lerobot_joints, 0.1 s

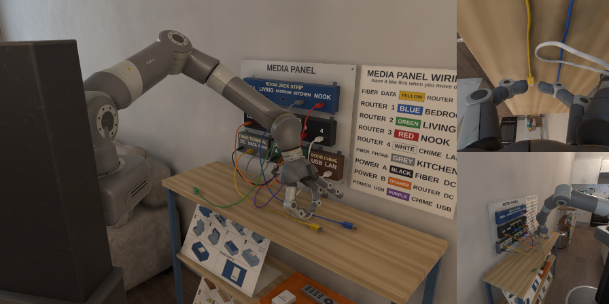R joints 4 70 -54 97 -116 -43 153, 432 -466 44, -17 -31 -94, 80 -60 5, 17, tips 0 -21 158, 30 125 157, 0 19 160, -30 125 157. Torso joints 808. Base. Camera -561 -465 582, 92 23 -33, 23 -97 -3
{"j1.pos": 4.1, "j2.pos": 69.8, "j3.pos": -53.8, "j4.pos": 96.9, "j5.pos": -115.7, "j6.pos": -43.3, "j7.pos": 153.0, "grip.pos": 11, "thumb_x.pos": 0.0, "thumb_y.pos": -20.9, "thumb_z.pos": 157.9, "index_x.pos": 30.3, "index_y.pos": 124.8, "index_z.pos": 156.7, "middle_x.pos": 0.0, "middle_y.pos": 19.1, "middle_z.pos": 160.3, "ring_x.pos": -30.3, "ring_y.pos": 124.8, "ring_z.pos": 156.9, "t1.pos": 808.3, "forward.pos": 0.0, "left.pos": 0.0, "turn_left.pos": 0.0}

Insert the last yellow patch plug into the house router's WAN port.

{"j1.pos": 6.4, "j2.pos": 70.1, "j3.pos": -50.5, "j4.pos": 98.1, "j5.pos": -114.0, "j6.pos": -37.2, "j7.pos": 141.7, "grip.pos": 11, "thumb_x.pos": 0.0, "thumb_y.pos": -21.1, "thumb_z.pos": 158.2, "index_x.pos": 30.3, "index_y.pos": 124.7, "index_z.pos": 156.7, "middle_x.pos": 0.0, "middle_y.pos": 18.5, "middle_z.pos": 160.4, "ring_x.pos": -30.3, "ring_y.pos": 125.3, "ring_z.pos": 157.4, "t1.pos": 808.2, "forward.pos": 0.0, "left.pos": 0.0, "turn_left.pos": 0.0}
